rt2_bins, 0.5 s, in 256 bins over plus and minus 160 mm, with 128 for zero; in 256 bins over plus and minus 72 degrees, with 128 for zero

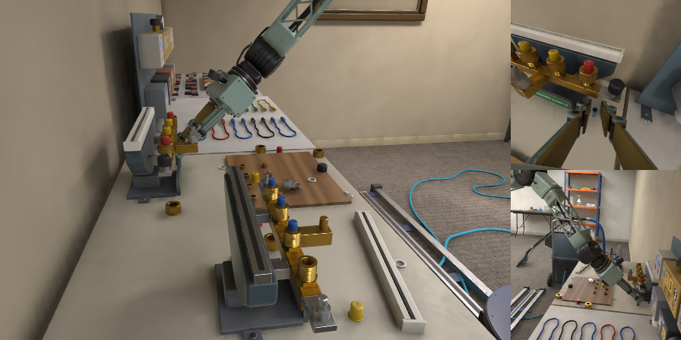R 1172 -291 49, 72 20 -67, 27 -96 0, 24. Base. Camera 1117 659 379, -15 -91 -39, -99 16 1

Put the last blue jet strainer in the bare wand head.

0 130 129 126 128 128 128 220 128 128 128
